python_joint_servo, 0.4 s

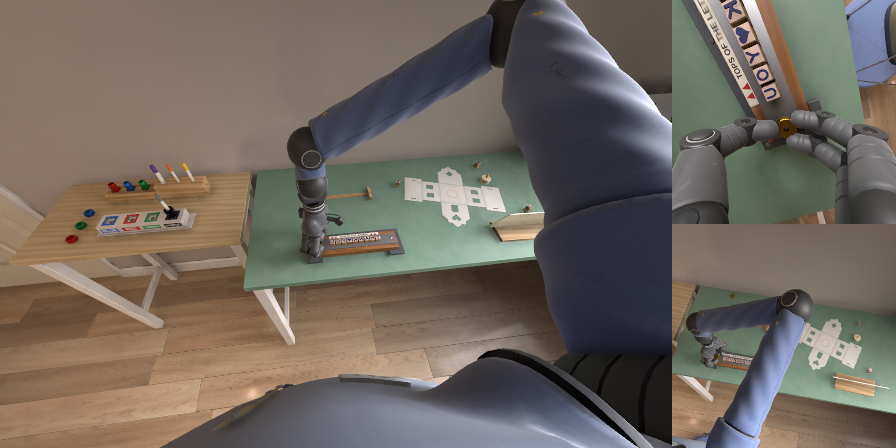R joints 102 20 -119 120 -63 -2 33, 586 -16 830, -1 0 -100, -89 45 1, 12, tips 0 -18 158, 15 17 159, -15 14 159. Torso joints 691. Base. Camera 132 -14 1500, 62 -8 -78, -14 -99 0
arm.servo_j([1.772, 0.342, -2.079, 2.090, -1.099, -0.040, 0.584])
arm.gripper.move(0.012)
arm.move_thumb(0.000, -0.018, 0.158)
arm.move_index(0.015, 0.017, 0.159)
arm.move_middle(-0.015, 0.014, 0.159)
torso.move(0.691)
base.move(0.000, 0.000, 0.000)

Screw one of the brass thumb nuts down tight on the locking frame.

arm.servo_j([1.733, 0.359, -2.037, 2.091, -1.143, -0.066, 1.077])
arm.gripper.move(0.017)
arm.move_thumb(0.000, -0.022, 0.158)
arm.move_index(0.015, 0.020, 0.159)
arm.move_middle(-0.015, 0.018, 0.159)
torso.move(0.694)
base.move(0.000, 0.000, -0.001)
